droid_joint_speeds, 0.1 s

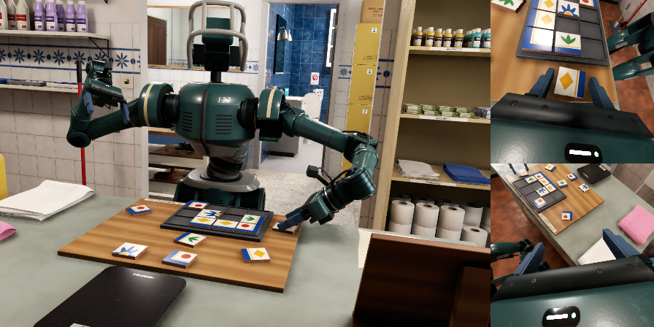R joints 10 64 44 144 -71 92 -11, 302 -255 251, 57 54 -62, 80 -52 29, 110. L joints 56 67 -60 76 -48 89 -95, 442 334 34, -11 -79 -60, -99 14 0, 66. Torso joints 341. Base. Camera 1425 441 413, -95 -22 -23, -23 97 5

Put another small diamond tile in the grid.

[0.00, 0.00, 0.00, 0.00, 0.00, 0.00, 0.00, 0.00, -0.02, 0.00, 0.00, 0.01, 0.00, -0.02, -0.01, 0.40, 0.000, 0.000, 0.000, 0.00]
